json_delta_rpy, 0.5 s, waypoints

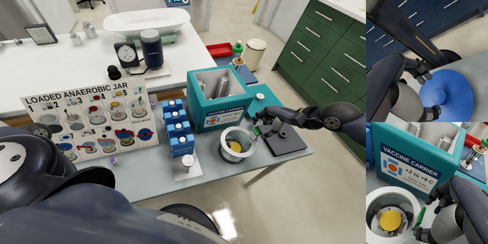R 511 -96 167, -18 22 -96, 77 64 0, 27, tips 15 18 124, 15 76 125, 6 43 74, -10 40 66, -21 39 60. L 70 426 72, 0 0 -100, 57 82 0, 47, tips 15 -16 124, 24 -78 125, 6 -78 125, -10 -41 66, -22 -39 60. Base. Camera 115 30 651, 52 24 -82, 42 -91 0

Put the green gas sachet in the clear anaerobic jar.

{"right": {"position": {"x": -2.5, "y": 4.1, "z": 9.7}, "rotation": {"roll": -26.7, "pitch": -19.9, "yaw": 4.2}, "grip": 0.29, "thumb": {"thumb_x": 0.1, "thumb_y": -0.1, "thumb_z": 0.0}, "index": {"index_x": 0.0, "index_y": -0.4, "index_z": -0.1}, "middle": {"middle_x": -0.1, "middle_y": 0.1, "middle_z": 0.2}, "ring": {"ring_x": 0.0, "ring_y": -0.1, "ring_z": -0.1}, "little": {"little_x": 0.3, "little_y": 0.0, "little_z": 0.1}}, "left": {"position": {"x": 0.2, "y": 0.0, "z": 0.0}, "grip": 0.48, "thumb": {"thumb_x": 0.1, "thumb_y": 0.1, "thumb_z": 0.0}, "index": {"index_x": 0.0, "index_y": -0.1, "index_z": 0.0}, "middle": {"middle_x": 0.0, "middle_y": -0.1, "middle_z": 0.0}, "ring": {"ring_x": 0.0, "ring_y": -0.1, "ring_z": -0.1}, "little": {"little_x": 0.5, "little_y": 0.7, "little_z": -0.7}}}
